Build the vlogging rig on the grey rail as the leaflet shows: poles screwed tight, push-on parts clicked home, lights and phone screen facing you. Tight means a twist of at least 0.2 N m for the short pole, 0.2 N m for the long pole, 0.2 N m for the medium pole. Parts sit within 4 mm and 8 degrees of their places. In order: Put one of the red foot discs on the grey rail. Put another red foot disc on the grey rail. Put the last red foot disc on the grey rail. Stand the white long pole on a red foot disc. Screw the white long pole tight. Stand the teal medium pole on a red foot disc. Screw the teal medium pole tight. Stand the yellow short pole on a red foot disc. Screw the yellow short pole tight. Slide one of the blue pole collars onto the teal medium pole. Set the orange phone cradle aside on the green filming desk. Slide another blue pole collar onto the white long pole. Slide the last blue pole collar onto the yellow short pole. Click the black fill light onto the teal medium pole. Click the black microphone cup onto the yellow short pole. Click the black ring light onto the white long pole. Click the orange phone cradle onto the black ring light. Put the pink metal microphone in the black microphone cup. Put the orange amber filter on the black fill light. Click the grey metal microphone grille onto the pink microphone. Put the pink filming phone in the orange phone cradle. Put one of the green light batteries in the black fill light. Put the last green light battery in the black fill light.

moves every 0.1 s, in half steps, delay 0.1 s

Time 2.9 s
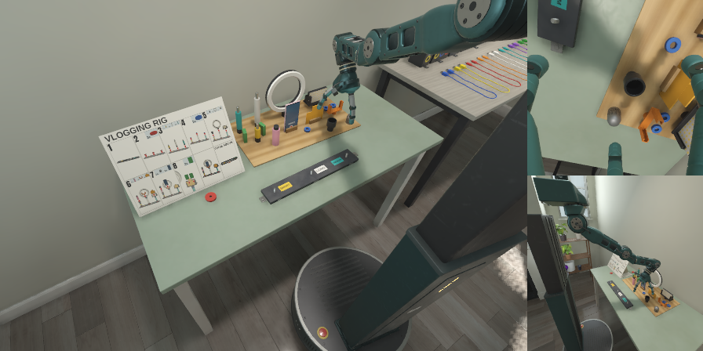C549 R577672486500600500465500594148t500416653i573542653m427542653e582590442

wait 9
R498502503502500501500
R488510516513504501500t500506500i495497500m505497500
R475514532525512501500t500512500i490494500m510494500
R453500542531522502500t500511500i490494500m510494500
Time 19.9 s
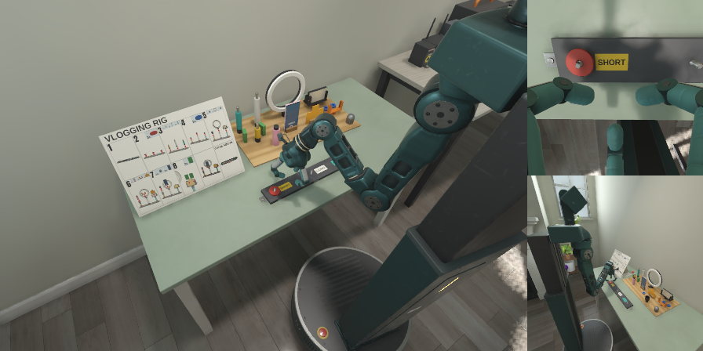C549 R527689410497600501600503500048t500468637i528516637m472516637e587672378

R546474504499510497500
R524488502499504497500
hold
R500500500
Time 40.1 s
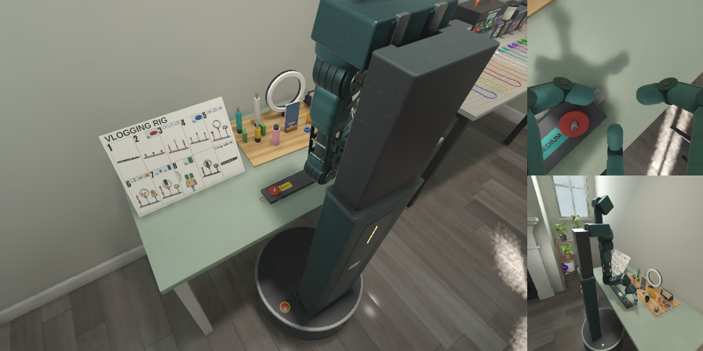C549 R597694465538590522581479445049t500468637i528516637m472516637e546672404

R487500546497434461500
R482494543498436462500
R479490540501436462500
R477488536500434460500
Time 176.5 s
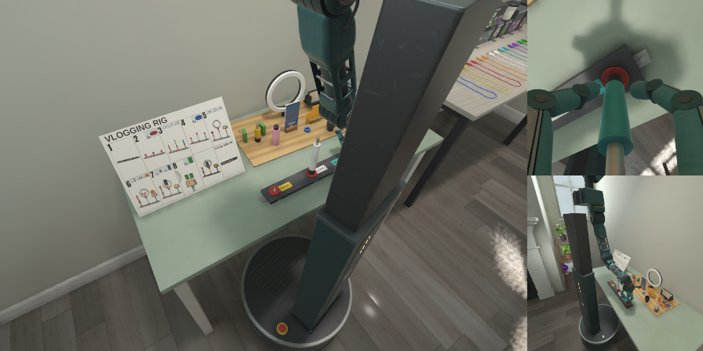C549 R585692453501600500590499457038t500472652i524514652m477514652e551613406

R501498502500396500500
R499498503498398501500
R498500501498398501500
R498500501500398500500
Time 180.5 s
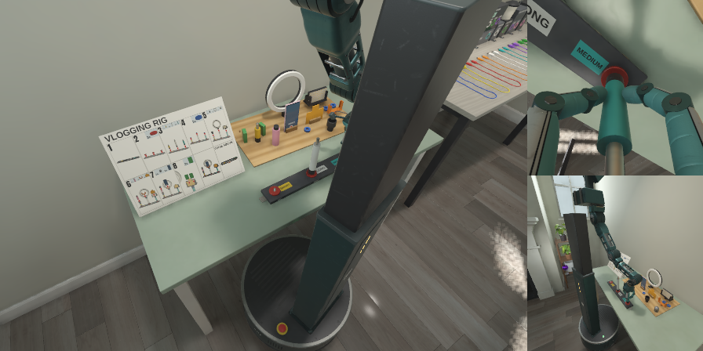C549 R585692454500600500581500559019t500482651i515509651m485509650e558604421

R500500500502602499500
R500500500502602499500
R500500500500604500500
R500500500500604500500i477486485m524485483
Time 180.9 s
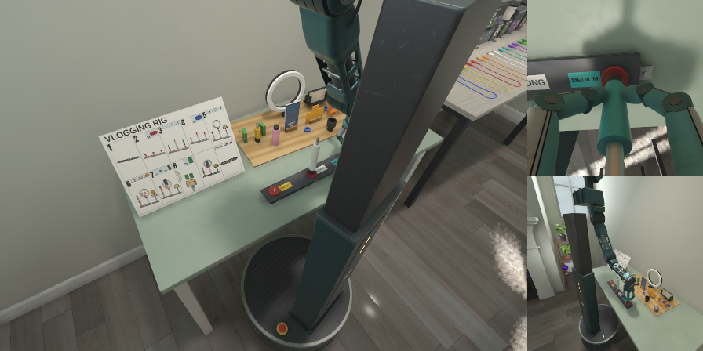C549 R585692453501600500599499486019t500482651i515509651m485509650e555610411

R500500500502602499500
R500500500502602499500
R500500500500602500500
R500500500500604500500
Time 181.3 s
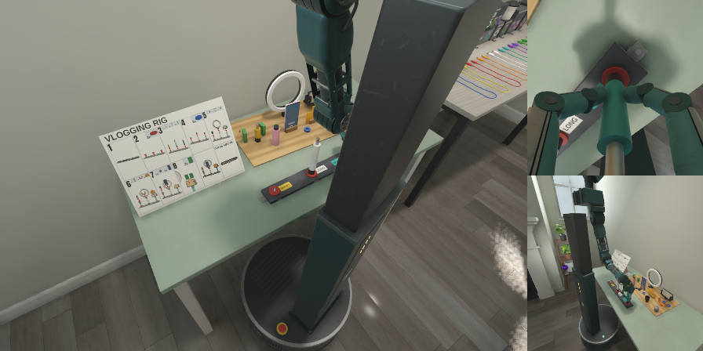C549 R584692453500600500560500420019t500482651i515509651m485509650e545616401

R500500500500602500500
R500500500501600497500t500513494i484491491m517490490
R500500500501594497500t500503499i496498498m504497498
R500500500500584500500t500499500i501500500m499500500
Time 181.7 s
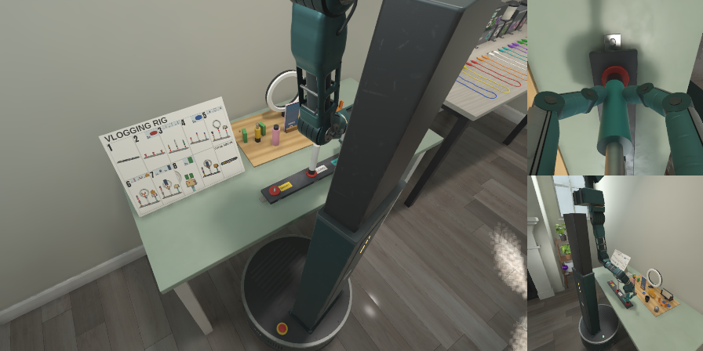C549 R584692453500600499487499401019t500482651i515509651m485509650e534619393

R500500500500556500500t500499500i501501500
R500500500502524499500t500498500i501501500m499501500
Rt500498500i502501500m499501500
Rt500496500i503502500m497502500
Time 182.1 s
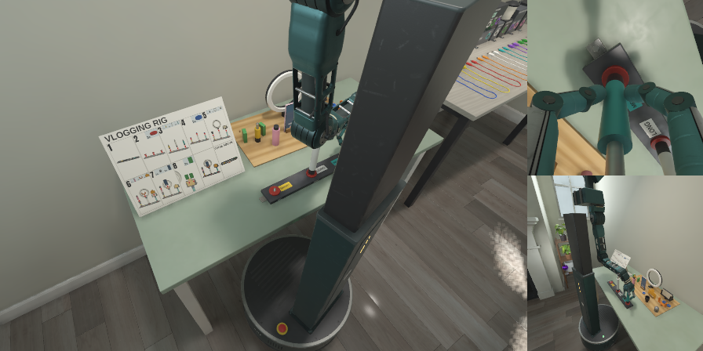C549 R584692453500600500447500415024t500479651i517510651m482510651e531619391

Rt500498500
Rt500498500
R500502500498496501500t500498500i503502500m497501500
R500502500498470501500t500497501i503502501m497502501
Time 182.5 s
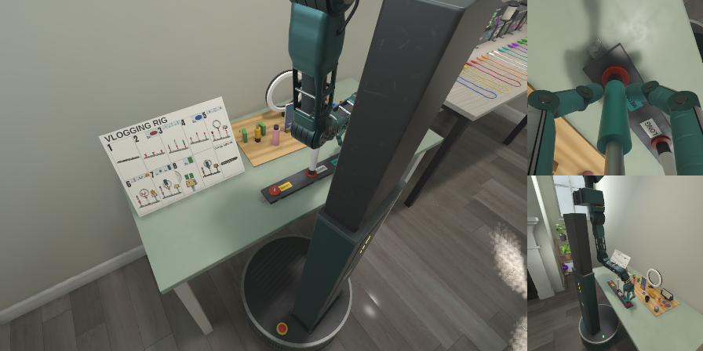C549 R584692453500600500447500415030t500476651i520512651m480512651e531620391

R500500500500438500500t500497501
R500498500500416500500i502501501m498501501
R500498500500404500500
R501500502500400500500
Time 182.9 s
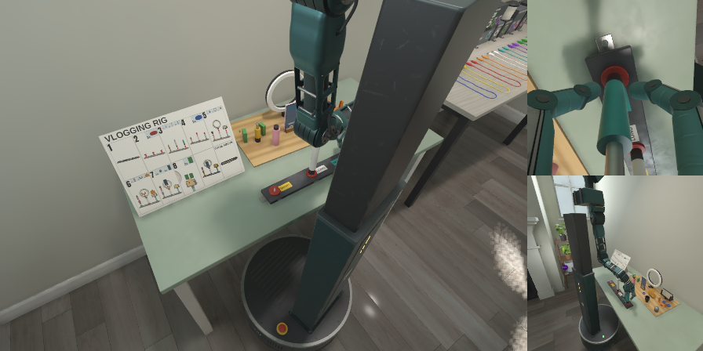C549 R584692453500600499485499401037t500473652i523513652m477513652e534619393

R503500501501398502500
R503500501501396502500
R501500502500396500500
R500500500500396500500
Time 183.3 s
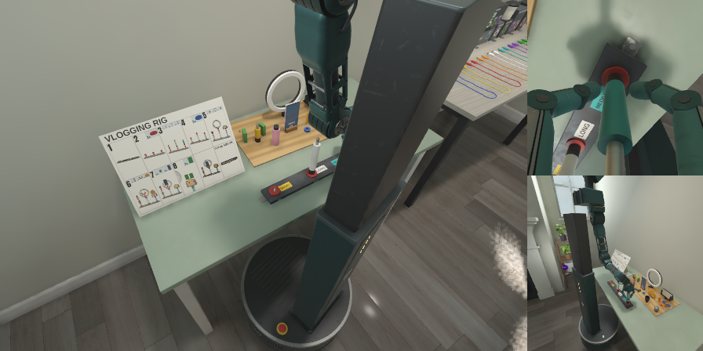C549 R584692453500600500558500419038t500473652i523514652m477514652e544616400

R500498500498398501500
R500498500498398501500
R500498500500398500500
R501500502500398500500
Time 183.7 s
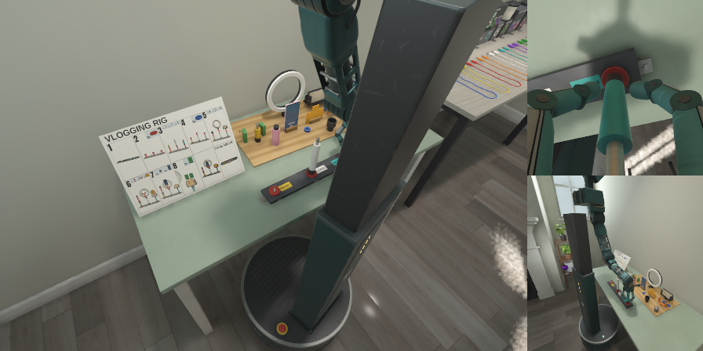C549 R585692453500600500599500484038t500473652i524514652m477514652e555610410

R501500502500398500500
R498498501498398501500
R498498501498398501500
R498500501500396500500
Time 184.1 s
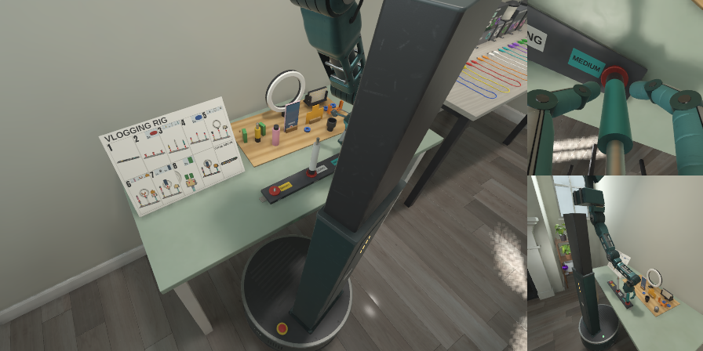C549 R585692453500600500582500557038t500473652i524514652m477514652e558604420

R498500501500396500500
R497500499500398500500
R500500500500398500500
R499500498499398498500
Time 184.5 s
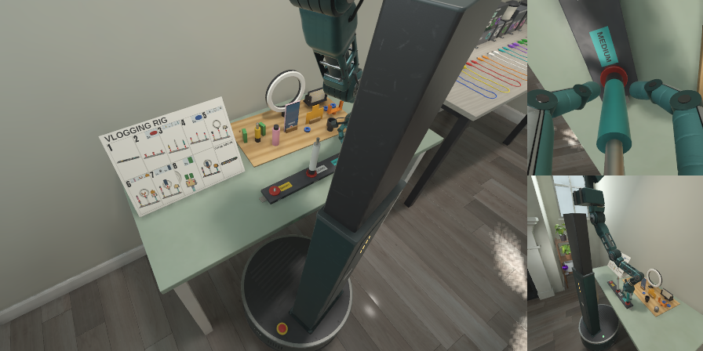C549 R585692454499600500517500599038t500473652i524514652m477514652e552606423

R499498498501398497500
R499500498502398499500
R499500498500398500500
R498500501500398500500
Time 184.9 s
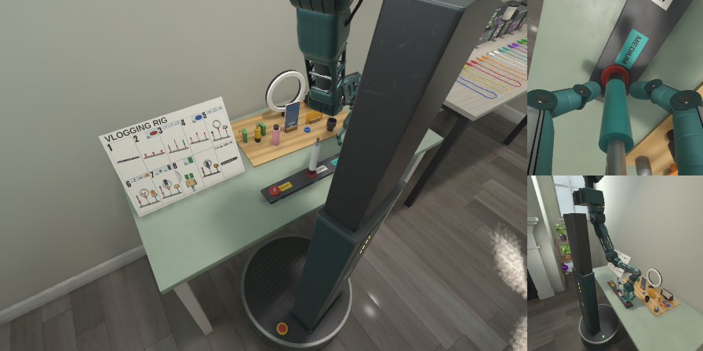C549 R585692453500600501443499582038t500473652i524514652m477514652e542613414

R499500498500398500500
R499500498500398500500t500505500i496498500m504498500
R499500498500398500500t500510500i491495500m508495500
R499500498502400499500t500502499i497498499m503498499
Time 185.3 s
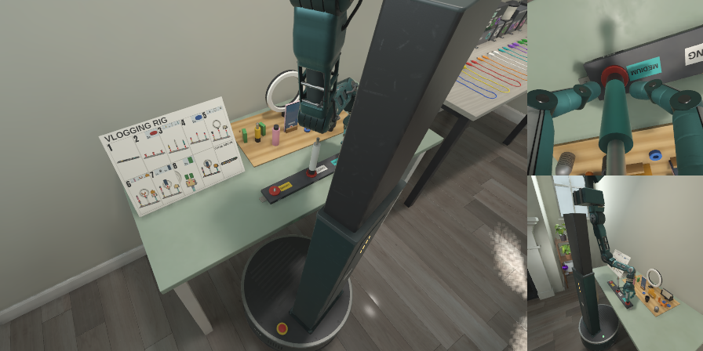C549 R584691454499600500402499518036t500474652i523513652m477513652e535618402

R500500500502408499500t500509496i487493494m512493494
R500500500502418499500t500501500i497498500m502499500
R503500501502450499500t500498501i502501501m498501502
R502500499500488500500t500505498i492495496m507496497
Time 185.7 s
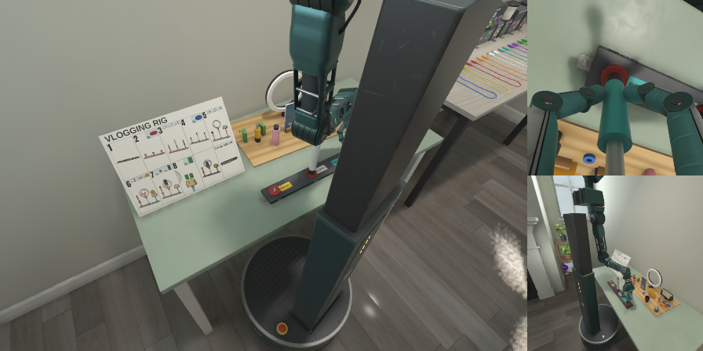C549 R584691453500600500413500451022t500480651i517510651m484509651e531619393

R500502500500534500500t500515493i481489488m519489489
R500502500500568500500t500521489i474485482m526485482
R500500500500588500500t500513493i482490489m518490489
R500500500500598500500t500514492i481489488m519489488
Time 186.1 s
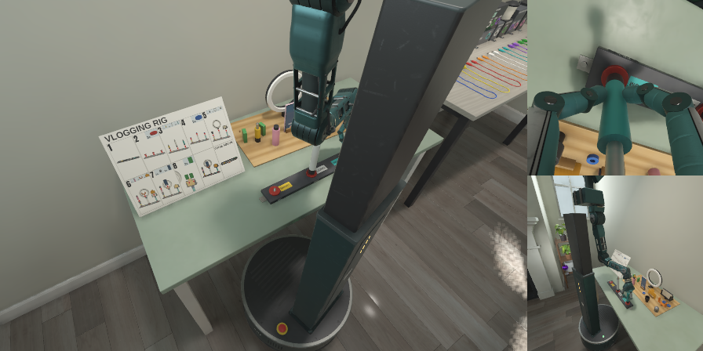C549 R584692453500600500405500468020t500482651i515509651m484509651e531619394

R500498500500602500500t500516491i478488486m522487486
R501498502500604500500t500518490i476486484m524486483
R501500502498604501500
R501498502498604501500m524486484
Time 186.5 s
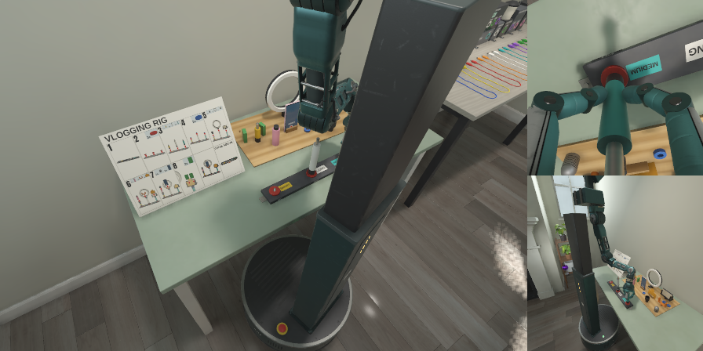C549 R584692453500600501409500542019t500482650i515509650m484509651e536617405

R500498500500604500500
R500498500500602500500
R500498500498602501500
R500498500498604501500
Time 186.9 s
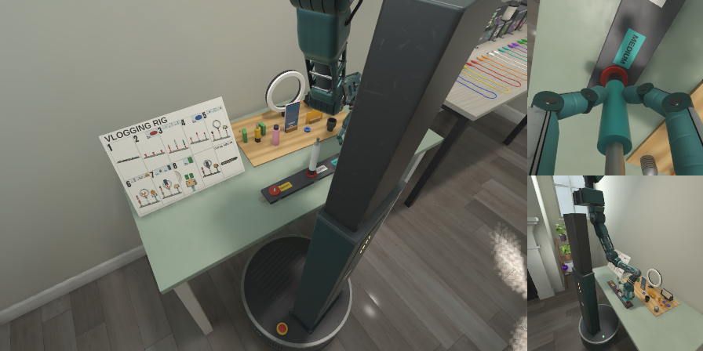C549 R584692453500600501465500594019t500482650i515509650m484509651e545611417

R502498499500604500500
R502498499500602500500
R502498499500602500500
R502498499500602500500
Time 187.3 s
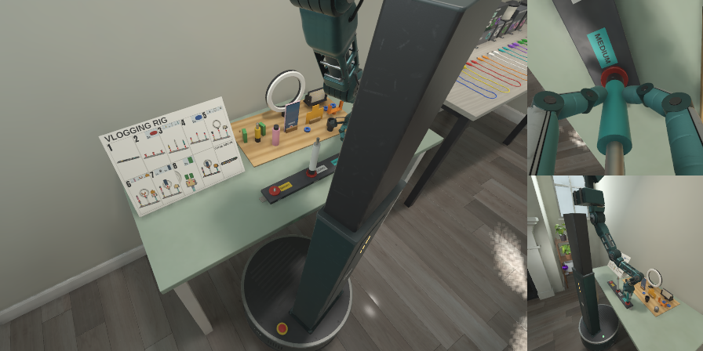C549 R584692454500600500541500591019t500482650i515509650m484509651e555605423

R502498499500602500500
R502498499502602499500
R502498499502604499500
R500498500502604499500
